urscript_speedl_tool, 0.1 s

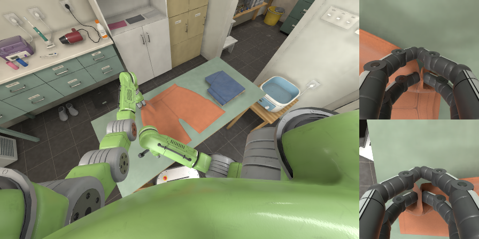R -123 715 156, 0 100 0, -64 0 77, 0, tips 18 -2 147, 18 7 148, -18 9 147, -18 -9 146. L -280 734 489, 0 100 0, -63 0 78, 0, tips 18 2 147, 18 -7 148, -18 -5 146, -18 12 146. Base. Head -12 63. Camera 806, 0 89 45, 100 0 0

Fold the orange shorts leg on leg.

speedl(in_tool([-0.058, 0.003, -0.055, 0.00, 0.00, 0.00]), a=5) # right
rq_move(255) # right
set_thumb([0.000, 0.000, 0.000]) # right
set_index([0.000, 0.000, 0.000]) # right
set_middle([0.000, 0.000, 0.000]) # right
set_ring([0.000, 0.000, 0.000]) # right
speedl(in_tool([-0.017, -0.001, -0.030, 0.00, 0.00, 0.00]), a=5) # left
rq_move(254) # left
set_thumb([0.000, 0.000, 0.000]) # left
set_index([0.000, 0.000, 0.000]) # left
set_middle([0.000, 0.000, 0.000]) # left
set_ring([0.000, 0.000, 0.000]) # left
set_base([0.000, 0.000, 0.00])
set_head([0.00, 0.00])
